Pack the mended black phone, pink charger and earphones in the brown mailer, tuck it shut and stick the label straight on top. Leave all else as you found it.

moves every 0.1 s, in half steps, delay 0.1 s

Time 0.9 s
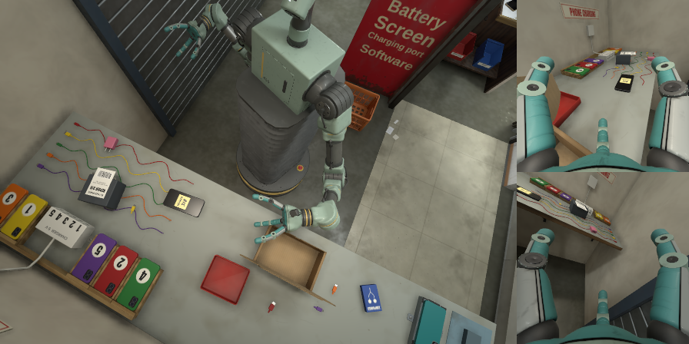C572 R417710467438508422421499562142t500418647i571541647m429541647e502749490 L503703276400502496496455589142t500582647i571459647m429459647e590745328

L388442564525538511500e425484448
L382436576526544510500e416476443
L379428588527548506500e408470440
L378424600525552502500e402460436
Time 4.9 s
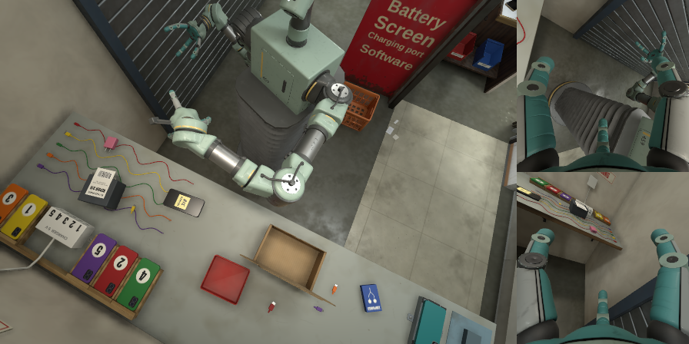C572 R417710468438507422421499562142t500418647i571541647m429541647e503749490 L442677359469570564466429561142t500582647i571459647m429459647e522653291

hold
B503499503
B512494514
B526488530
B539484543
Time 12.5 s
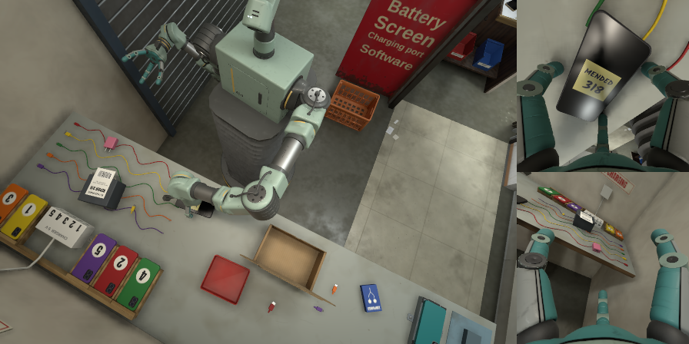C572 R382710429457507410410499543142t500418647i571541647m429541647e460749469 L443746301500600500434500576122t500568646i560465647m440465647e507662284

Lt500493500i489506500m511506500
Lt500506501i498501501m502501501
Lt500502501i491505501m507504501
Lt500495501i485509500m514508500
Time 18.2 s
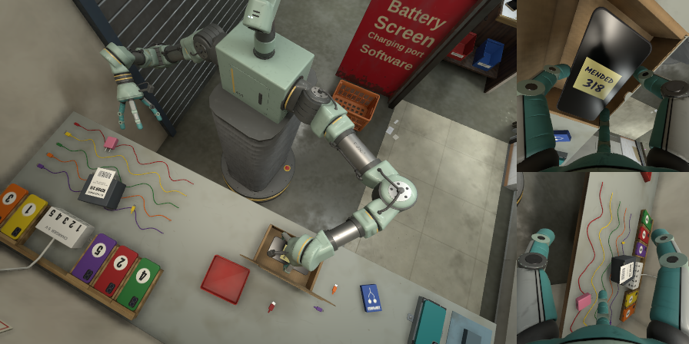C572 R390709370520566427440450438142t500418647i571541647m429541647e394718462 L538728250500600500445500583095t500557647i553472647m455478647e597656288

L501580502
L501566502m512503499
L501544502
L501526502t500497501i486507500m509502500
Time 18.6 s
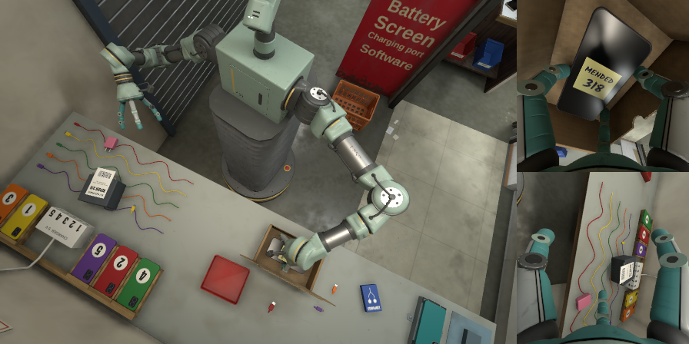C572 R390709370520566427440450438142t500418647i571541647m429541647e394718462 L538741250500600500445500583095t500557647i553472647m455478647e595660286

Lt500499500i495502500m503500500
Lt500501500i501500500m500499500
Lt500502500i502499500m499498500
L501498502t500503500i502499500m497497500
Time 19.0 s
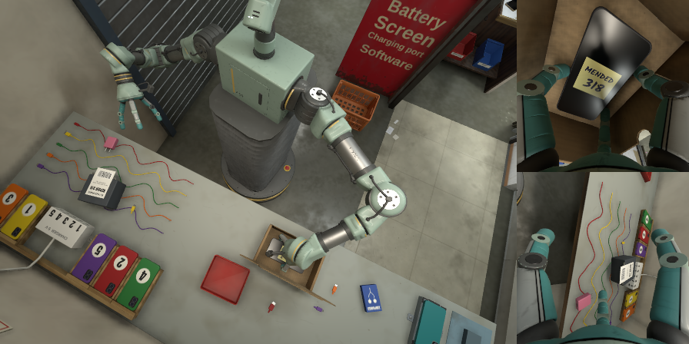C572 R390709370520566427440450438142t500418647i571541647m429541647e394718462 L538745250500600500445500583097t500558647i554471646m454478647e594662286

Lt500504500i503498500m496497500
Lt500505499i505496500m490491499
Li502497500m493492500
Li498499500
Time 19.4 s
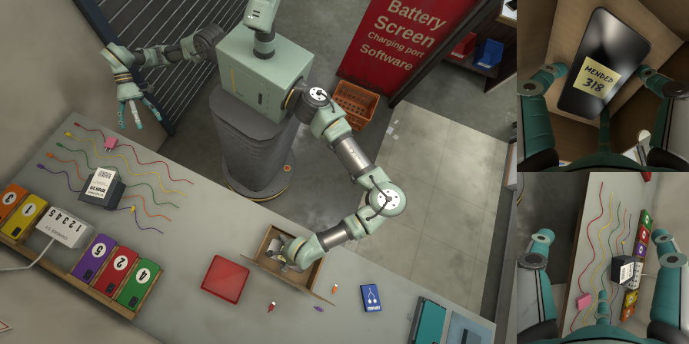C572 R390709370520566427440450438142t500418647i571541647m429541647e394718462 L538745250500600500445500583107t500562647i557469647m449474647e594662286

hold
Lm500499500
hold
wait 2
L502486504
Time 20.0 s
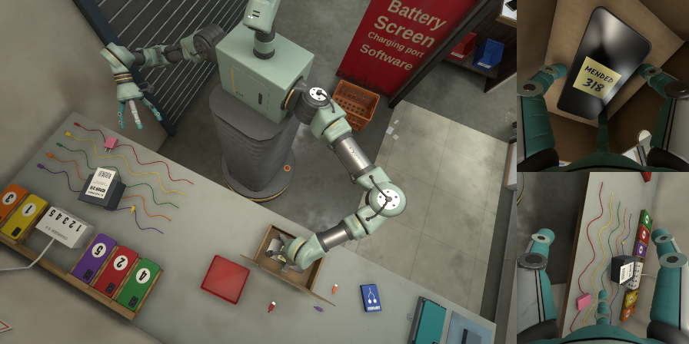C572 R390709370520566427440450438142t500418647i571541647m429541647e394718461 L538745250500600500445500583112t500564647i556468647m445468647e594662286

L502472505
L503448507
L505426511
R499498503501500502500 L504400514
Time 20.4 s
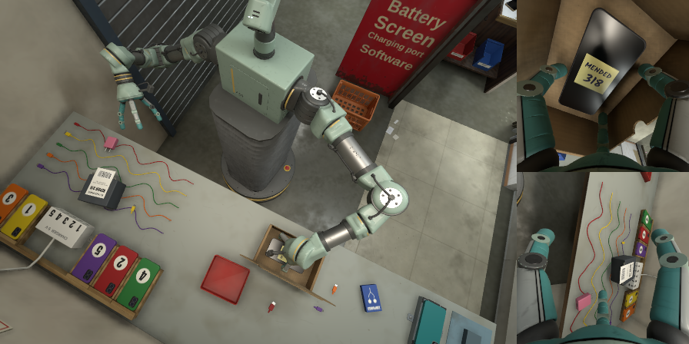C572 R390709370520566427440450438142t500418647i571541647m429541647e394718461 L538741250500600500445500583112t500564647i556468647m445468647e595661286

R496498502 L504382518500500504500
R489500500504498505500 L502372525499500513500
R482502499509498505500t500504500i497498500m503498500 L498372531500500524500
R473504499514496507500t500512500i490494500m510494500 L492380541500500539500
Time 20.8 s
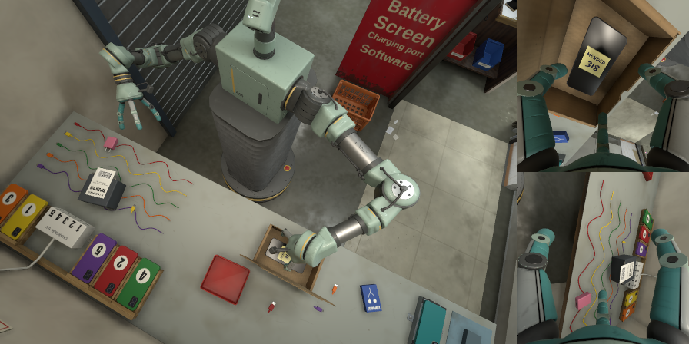C572 R389709370519567428441450437142t500418647i571541647m429541647e393718461 L538723253496600500445498583112t500564647i556468647m445468647e600657289

R463506496518494512500i490494500m510494500 L486392548501500552500
R448510492524490516500t500509499i491495499m509495499 L481408552500500564500
R434514490530488519500t500506500i491495500m509495500e449438463 L476424554500500570500
R415518489540486522500t500506500i490495500m510495500e442426447 L471438552500500570500
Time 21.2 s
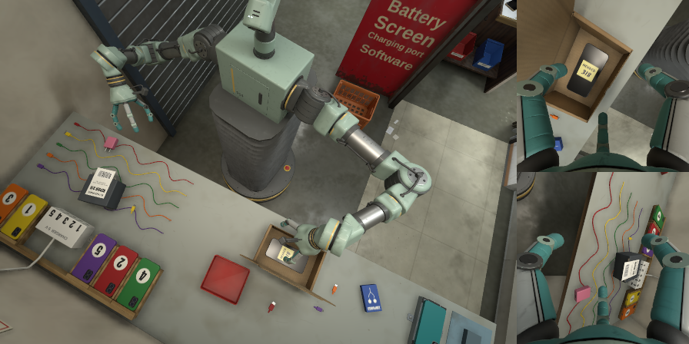C572 R383711369518575436446453430119t500432647i558534647m442534647e388712460 L535706260469595499448483583112t500564647i556468647m445468647e610659298

R399524488548484525500t500506500i490494500m510494500e440422428 L468452547499500568500
R379528488556480528500t500507500i490494500m510494500e442424403 L465466539501500561500
R368534488563476529500t500507500i490494500m510494500e449430385 L464476533499500553500
R368542488562474527500t500508500i490494500m510494500 L466486528500500544500
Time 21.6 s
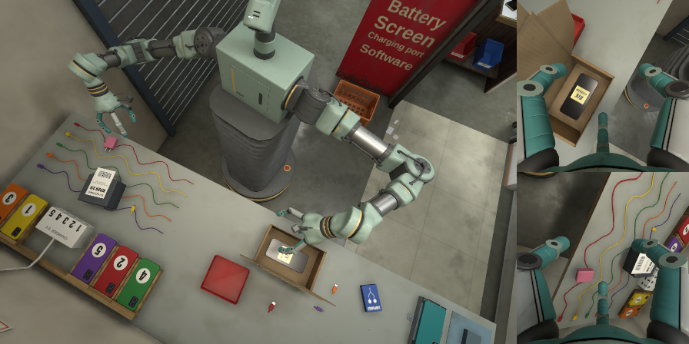C572 R369715368513589456457465417098t500439647i548528647m452528647e379700450 L530699266440580499456468584112t500564647i556468647m445468647e621667308

R377550488560476526500t500508500i491495500m509495500e472452381 L471490524499500538500
R397562490551480521500t500509500i496498500m504498500e484468400 L476494519500500530500
R421570493540484517500t500509500i497498500m503498500e495488419 L482496514502500523500
R449572498527490512500t500506500i499499500m501499500e505514441 L489496509500500515500
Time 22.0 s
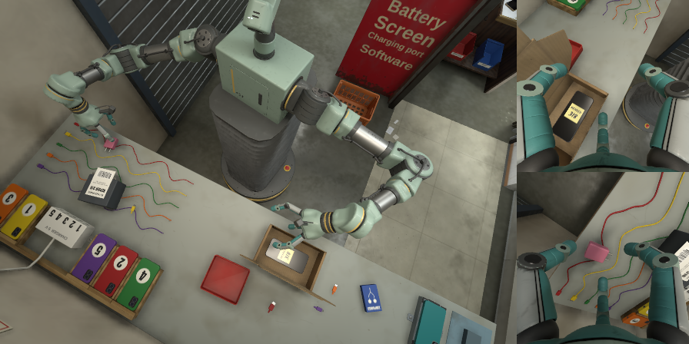C572 R347725366504599491473492404075t500450647i538522647m462522647e374692433 L524697270423564499464458584112t500564647i556468647m445468647e624671313

R471570499t500505499i490494498m510494498e511534460 L492496508e501508502
R487558501506496504500t500503500i499500500m501500500
R496544502t500506499i494497499m506497499
R499526503t500502501i504502501m496502501
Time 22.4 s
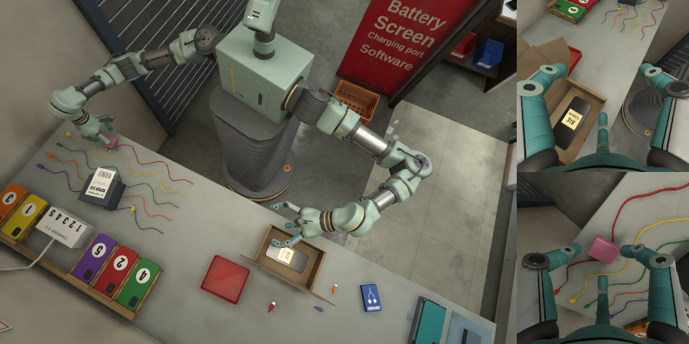C572 R342735366501600500477500403063t500457646i533519646m467519646e375695426 L523697271420560499466456584112t500564647i556468647m445468647e625672314

R501512502t500501500
hold
hold
hold
hold
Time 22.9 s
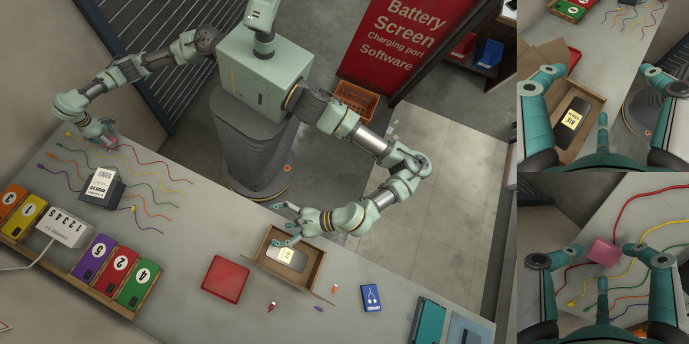C572 R341738366500600500477500403066t500459646i536520647m464520647e375697426 L523697271420560499466456584112t500564647i556468647m445468647e625673314

hold
R503504501
R500512500
R500524500500498500500
R500532500
R501532502
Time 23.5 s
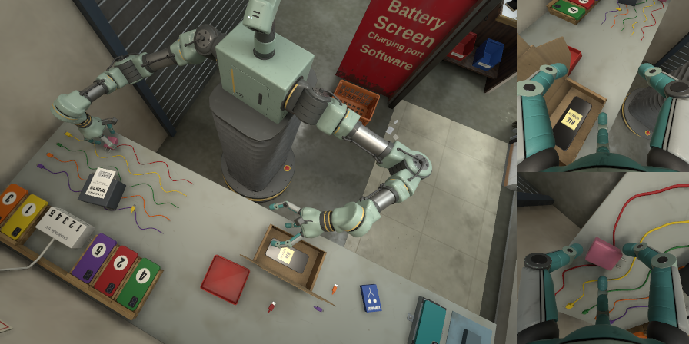C572 R341740366500600500478500403066t500459646i536520647m464520647e376698425 L523697271420560499466456584112t500564647i556468647m445468647e625673314

R501526502
R500516504
hold
R501502502
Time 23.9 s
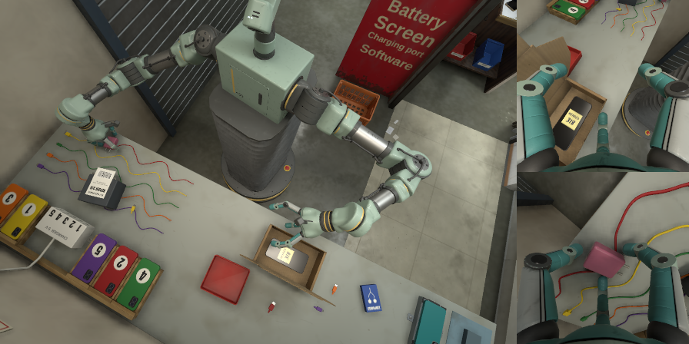C572 R341744366500600500478500402066t500459646i536520647m464520647e377701425 L522697271420560499466456584112t500564647i556468647m445468647e625673314

Rt500504501i496498500m504498500
Rt500511501i489494500m511494500
Rt500512500i489494500m511494500
Rt500513500i489494500m511494500
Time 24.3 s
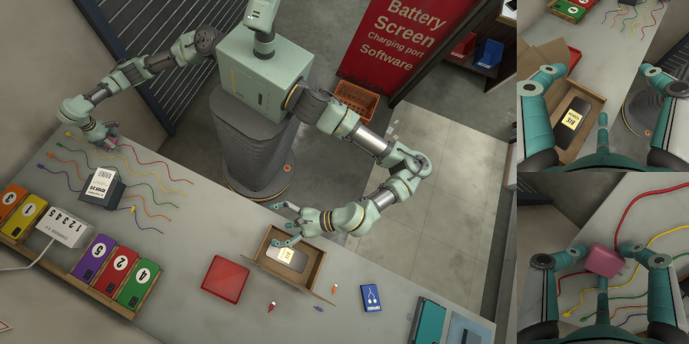C572 R341745366500600500478500402052t500466647i530517647m470517647e377701425 L523697271420560499466456584112t500564647i556468647m445468647e625673314

Rt500503499i497498499m503498499
Rt500504498i493496497m507496497
Rt500507496i488494494m512494494
Rt500508497i488494495m512494495
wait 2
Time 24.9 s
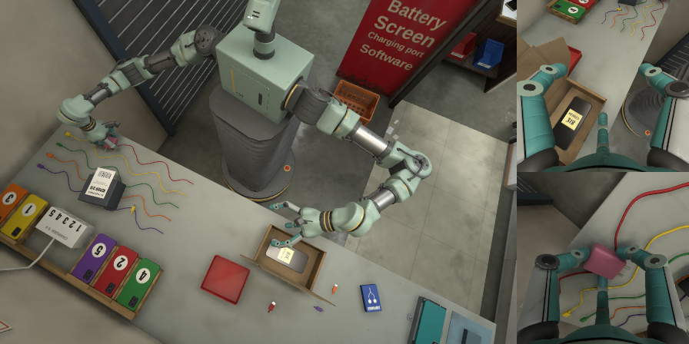C572 R341745366500600500478500402044t500470646i527515646m473515646e377701425 L522697271420560499466456584112t500564647i556468647m445468647e625673314

R501486502
R501472502
R501450502
R503430501
R512410497496502502500
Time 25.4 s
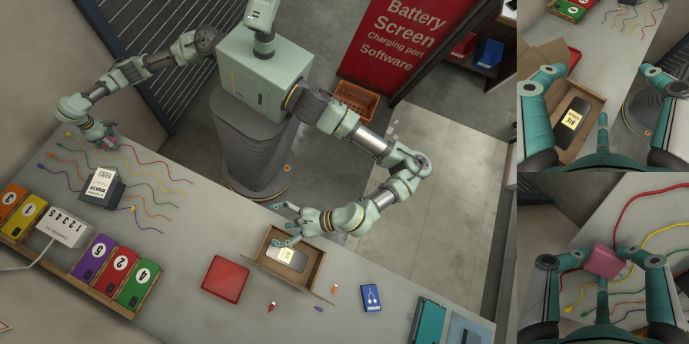C572 R341742366500600500478500402044t500470646i527515646m473515646e376699425 L522697271420560499466456584112t500564647i556468647m445468647e625673314

R525396487493504503500e483444505
R546394475485504506500e487456510
R565398463477506508500
R588410446467508510500
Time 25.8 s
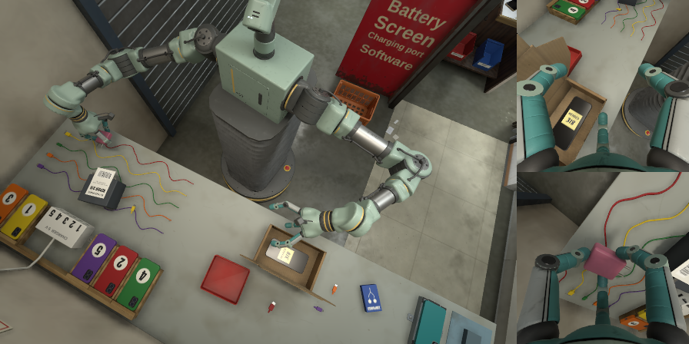C572 R344727364498600496477496403044t500470646i527515646m473515646e374691427 L522697271420560499466456584112t500564647i556468647m445468647e625673314

R604422434460512513500
R620432425455512513500e504514498
R627438422452512515500
R633440420451512513500
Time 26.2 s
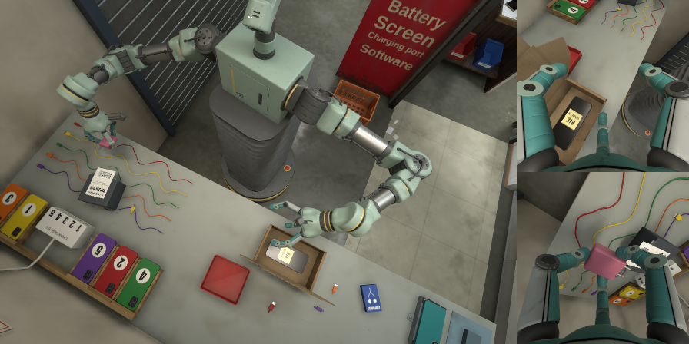C572 R359715354490597478473476407044t500470646i527515646m473515646e373689429 L523697271420560499466456584112t500564647i556468647m445468647e625673314

R632442418449512514500i488496496m512496496e509524455
R631444421450512511500e512524438
R624446424452510510500e514526428
R610450432456510509500e515520426
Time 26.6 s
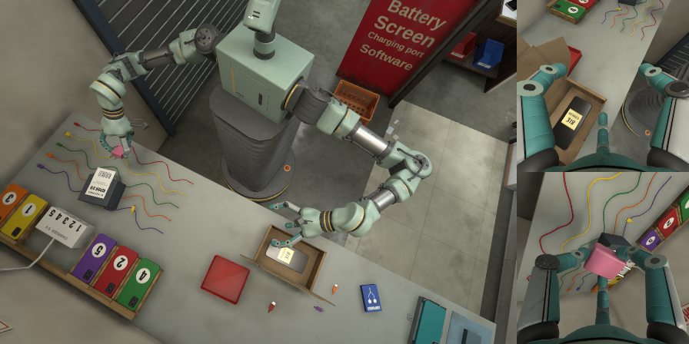C572 R379706340480587455470451418044t500471646i526515646m473515646e374692423 L523697271420560499466456584112t500564647i556468647m445468647e625673314

R593458444462508508500e517516429
R571468458472506506500e514510442
R551476471480504504500e511510456
R530484485487502501500
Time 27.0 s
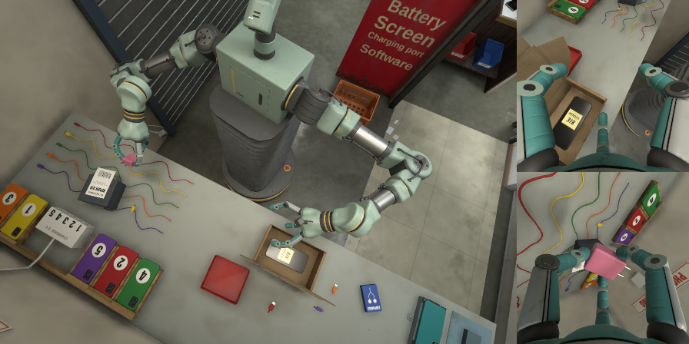C572 R395698328473573438469432433044t500471646i526515646m473515646e376694412 L523697271420560499466456584112t500564647i556468647m445468647e625673314

hold
hold
hold
hold
hold
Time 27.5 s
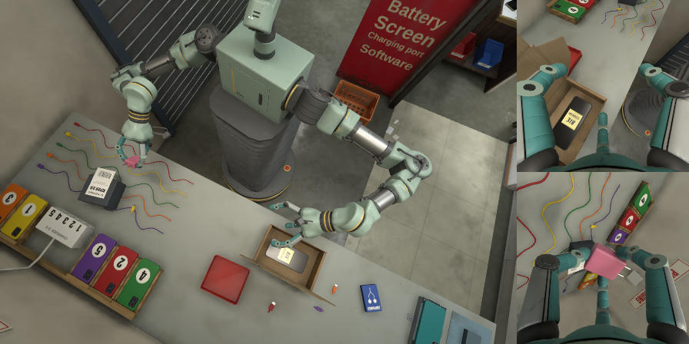C572 R398697327473571435469429437044t500471646i526515646m473515646e377695409 L523697271420560499466456584112t500564647i556468647m445468647e625673314

B500506506
B500517515
B500530526
B499541536
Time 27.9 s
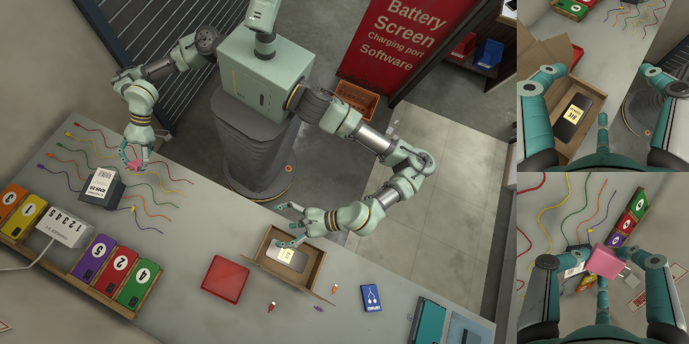C572 R402697322475571434470429436044t500471646i526515646m473515646e379695405 L528696270421561497464457583112t500564647i556468647m445468647e629673314

B499550544
R510496498501500502500 B498556549
B498559552
B498559553
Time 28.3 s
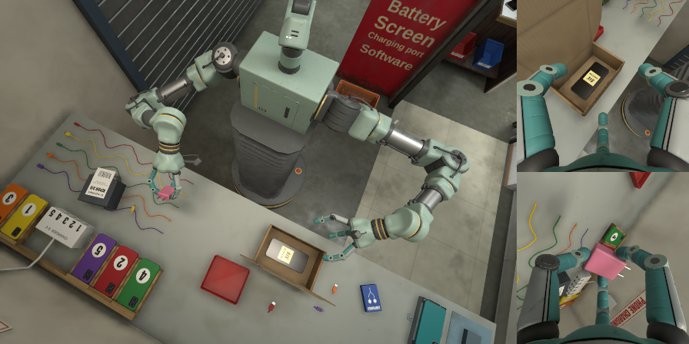C572 R434697295484571431479430432044t500471646i526515646m473515646e397695378 L566698260421560487454456577112t500564647i556468647m445468647e655673318

B498556550
B498551545
B499543538
B500533530
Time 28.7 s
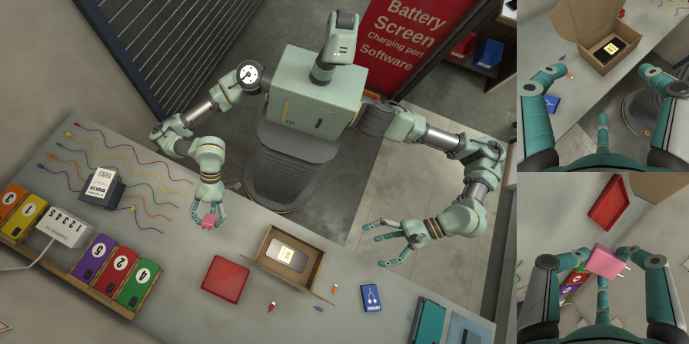C572 R469697273493571430489430430044t500471646i526515646m473515646e422695349 L605697257424560476443456570112t500564647i556468647m445468647e686673328

B500521520
hold
hold
hold
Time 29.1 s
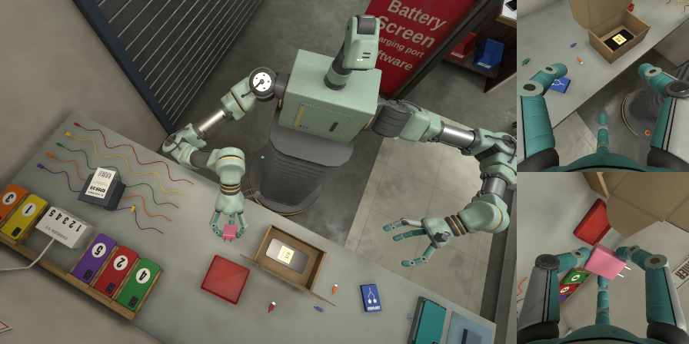C572 R482697267496571430493430429044t500471646i526515646m473515646e433695338 L618697257425560472440456567112t500564647i556468647m445468647e699672333

hold
Rt500506498i487496496m513496496
hold
hold
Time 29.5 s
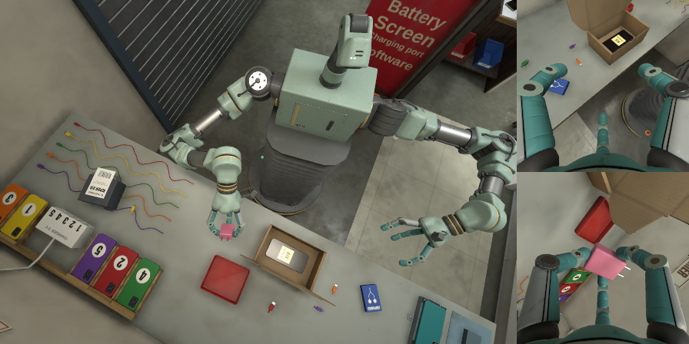C572 R480697267497571429492429430044t500471646i526515646m473515646e433695338 L617697258425560472440457567112t500564647i556468647m445468647e698673333

hold
hold
hold
hold
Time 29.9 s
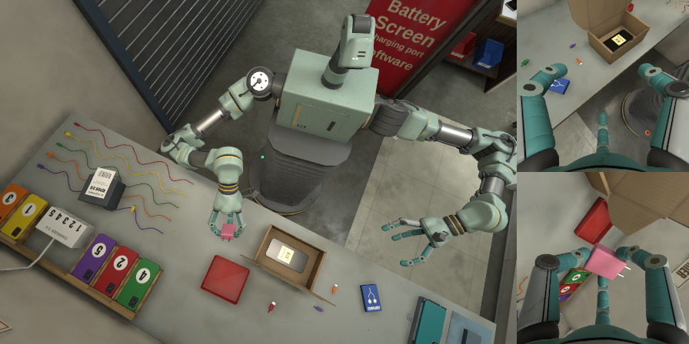C572 R481697267496571429492429430044t500471646i526515646m473515646e433695338 L617697258425560472440456567112t500564647i556468647m445468647e699673333

hold
hold
R511502500506500499500
R524506494513502499500
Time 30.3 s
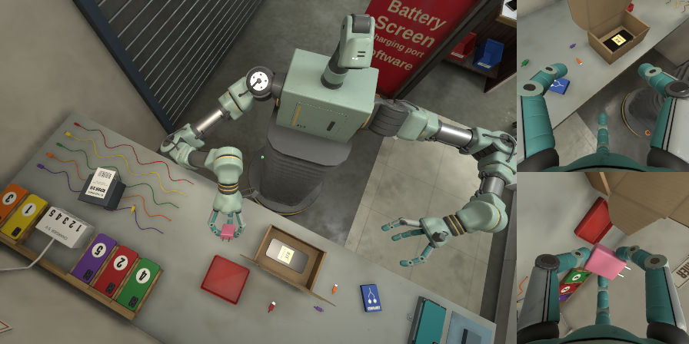C572 R481697267496571430492430429044t500471646i526515646m473515646e433695338 L617697257425560472440456567112t500564647i556468647m445468647e699673333

R548514485524502496500
R572522475535504495500
R603532466550506494500e576432390
R626540458560508493500e601430377
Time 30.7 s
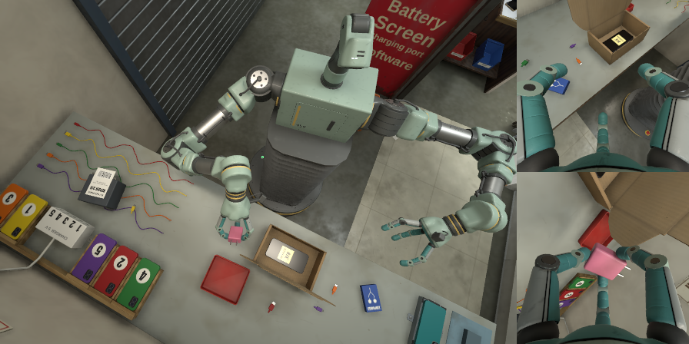C572 R489700265497580440490440421044t500471646i526515646m473515646e436690331 L617697258425560472440456567112t500564647i556468647m445468647e699673333

R643548453567510494500e629432371
R646552449569510494500e649442378
R636558451566510495500e652466398
R615560454557508495500e647486418
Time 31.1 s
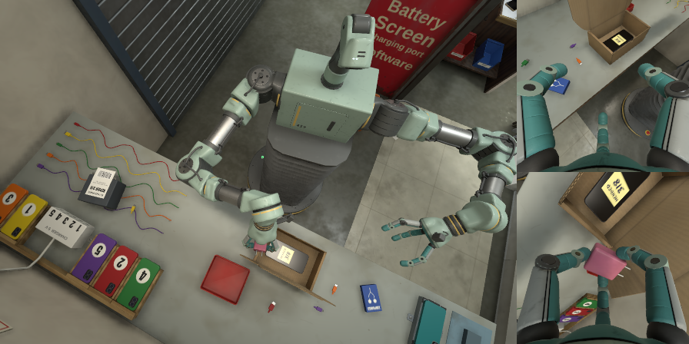C572 R511709257498596472484472405044t500471646i526515646m473515646e454679311 L617697257425560472440456567112t500564647i556468647m445468647e699672333

R588560461544506496500e626508443
R561556471533504496500e601520462
R535546480521502497500
R516534486
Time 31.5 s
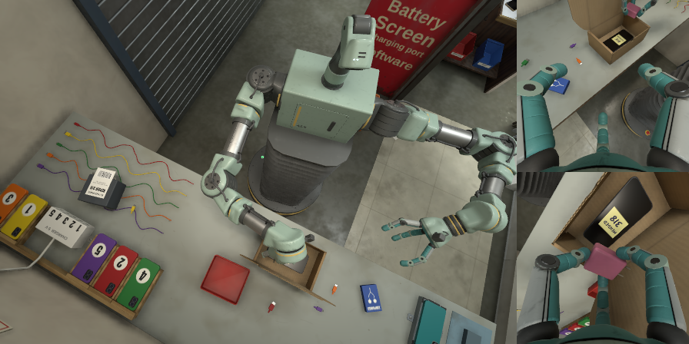C572 R525719251500600497480497402044t500471646i526515646m474515646e474678301 L617697257425560472440456567112t500564647i556468647m445468647e699673333

R504520494
R499510498
hold
hold
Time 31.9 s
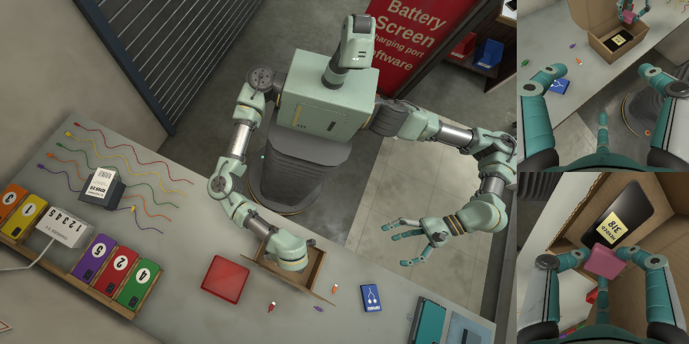C572 R526722250500600500480500402044t500471646i526515646m473515646e479681299 L617697258425560472440456567112t500564647i556468647m445468647e699672333

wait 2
R498504501
R497514499
R497534497500502500500
R497552497
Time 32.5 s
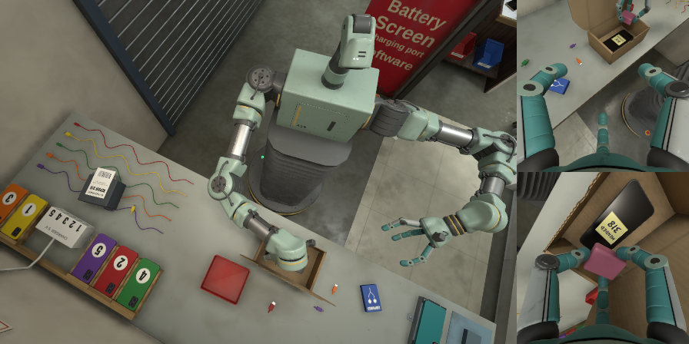C572 R526723250500600500480500402044t500471646i526515646m473515646e479682300 L617697257425560472440456567112t500564647i556468647m445468647e699672333

R496568500
R496574502e516568512
R497566503t500505499i487496496m513497496
R499554503
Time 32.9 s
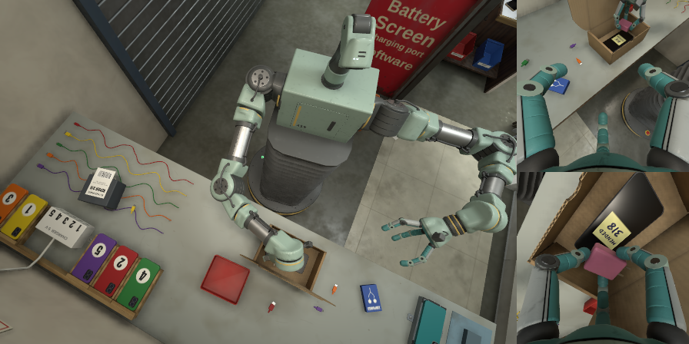C572 R526733249500600500480500402044t500471646i526515646m473515646e480689301 L617697257425560472440456567112t500564647i556468647m445468647e699672333

R499536503
R499522503t500504499i490497497m510497497
Rt500501499i497499499m503499499
Rt500499500i501500500m499500500
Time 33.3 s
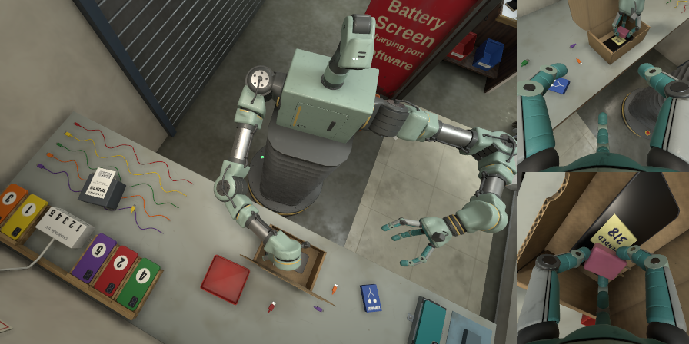C572 R526741249500600500479500402045t500471646i527516647m474516646e482696302 L617697257425560472440456567112t500564647i556468647m445468647e699673333

Rt500498500i502501500m498501500
Rt500497500i502502500m498502500
Rt500496500i502502500m497502500
hold
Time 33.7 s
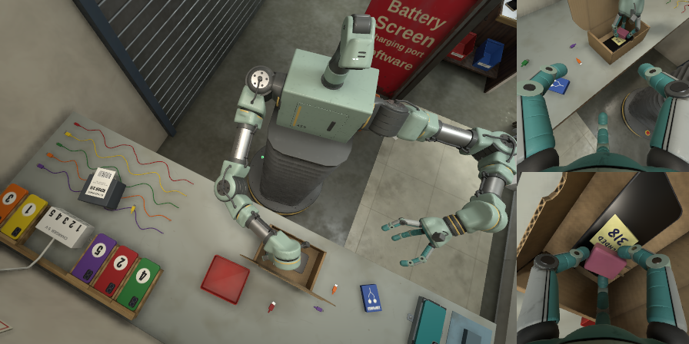C572 R526741249500600500480500402049t500469646i529516647m471517647e482696302 L617697257425560472440456567112t500564647i556468647m445468647e699673333

Rt500498500m499500500
Rt500499500
Rt500499500
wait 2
R500486504
R501472506
R501450508
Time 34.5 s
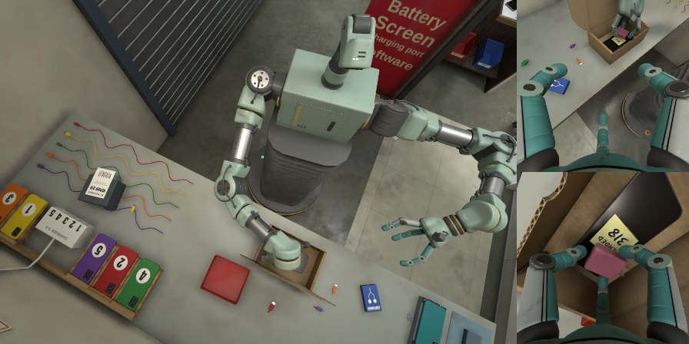C572 R526741249500600500480500402055t500465646i530518647m469518647e482696302 L617697257425560472440456567112t500564647i556468647m445468647e699673333

R502428510
R504408514 L499494498502498499500
R505394517e493422484 L500490489507494497500
R505396517 L499480472514488492500
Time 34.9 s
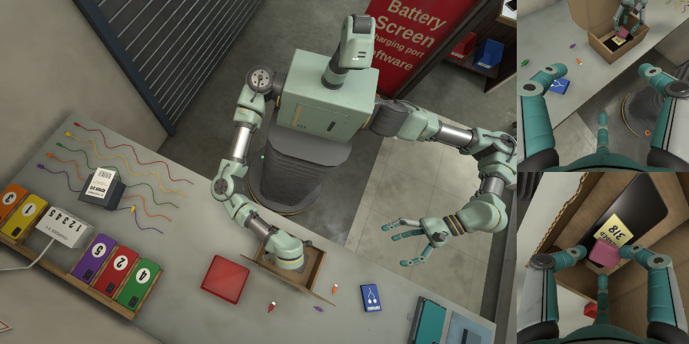C572 R526732250500600500480500402055t500465646i530518647m469518647e480688301 L617697257425560472440456567112t500564647i556468647m445468647e699673333

R505408515 L500472454523482488500t500496500i496502500m503502500
R503432512 L500468435532472484500t500488500i489506500m510506500
R500454509 L501468417541462478500
R498474505 L498478407547454473500t500492500i496503500m504502500
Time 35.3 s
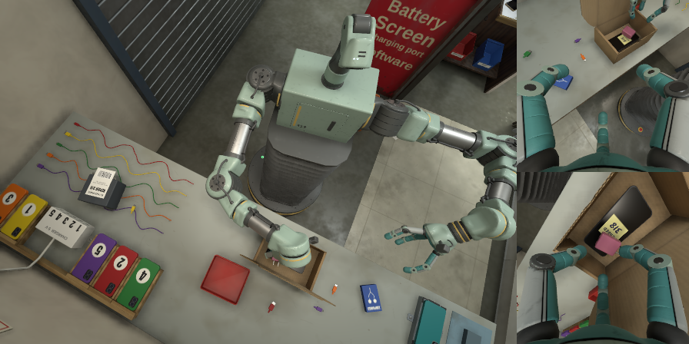C572 R527717252500600500480500402055t500465646i530518647m469518647e478677299 L618694251431567473432453557103t500559647i552470647m448470647e697667325

L494494402553446470500i496502500m504502500
L489520406552442469500t500505500i495503500m505502500e416414379
L487544412551440467500t500504500i498501500m502501500
L484566420547438464500t500498500m501501500
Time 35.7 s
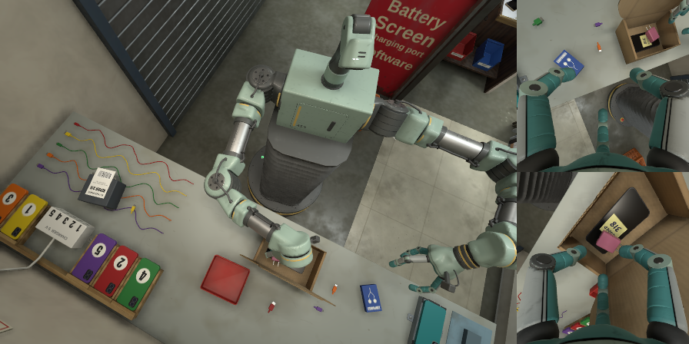C572 R527715252500600500479500402055t500465646i530518647m469518647e478674299 L618694236449583478415453523088t500553647i544474647m455474647e687654307

R500496504 L484580424545436463500t500494500i494503500m505503500
L481590427540434461500t500497500i501500500m500500499
L481594427535434461500t500499500i501499500m499499500
L481598436530440463500
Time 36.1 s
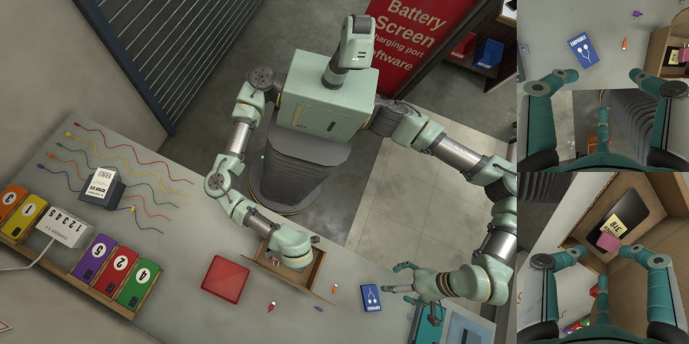C572 R527714252500600500480500402055t500465646i530518647m469518647e478674299 L616706223472595488406470482082t500551647i541476647m458476647e671645290

L482600444522446466500
L486602458517458473500
L490600467510468478500
L494592481507478486500
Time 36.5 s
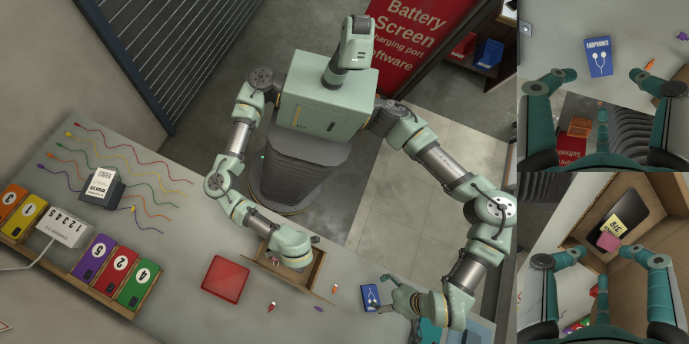C572 R527714252500600500480500402055t500465646i530518647m469518647e478674299 L614722213493600497413493451085t500551647i543474647m456474647e652648276

L496578491
L497560499
L499542503
L499524503
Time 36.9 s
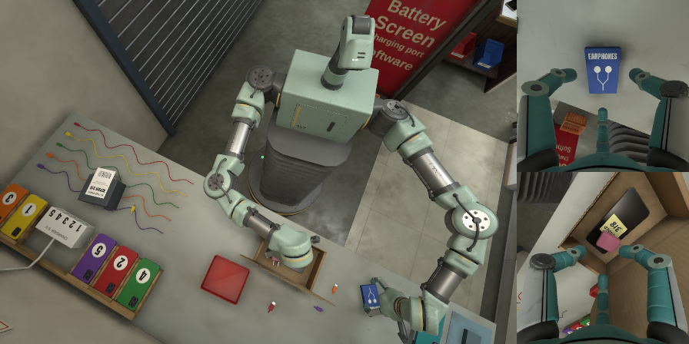C572 R527714252500600500480500402055t500465646i530518647m469518647e478674299 L614736211499600501418500443086t500551647i544474647m456474647e645655271

hold
hold
hold
hold
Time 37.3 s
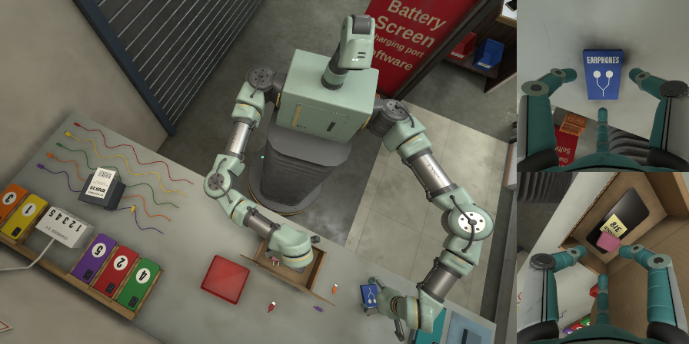C572 R527714252500600500480500402055t500465646i530518647m469518647e478674299 L614739211499600500418500443086t500551647i544474647m456474647e644657271

L498502505
L498508505
L500518504
L499526503
L499526503
